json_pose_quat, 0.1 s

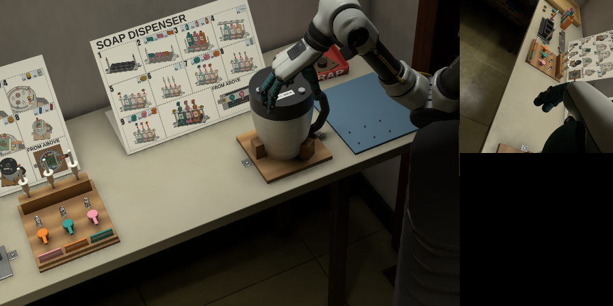R 394 -223 1085, 0 -1 -100, 90 44 0, 90, tips 15 -5 125, 24 100 125, 7 99 125, -9 40 66, -21 39 59. Base. Camera 202 1001 2150, 19 -69 -70, -98 -20 -7
{"arm": {"position": [0.394, -0.223, 1.085], "rotation": [0.003, 0.531, 0.848, -0.001], "gripper": 0.090, "thumb": [0.015, -0.005, 0.125], "index": [0.024, 0.100, 0.125], "middle": [0.007, 0.099, 0.125], "ring": [-0.009, 0.040, 0.066], "little": [-0.021, 0.039, 0.059]}, "base": [0.000, 0.000, 0.000]}

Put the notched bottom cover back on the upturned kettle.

{"done": true}
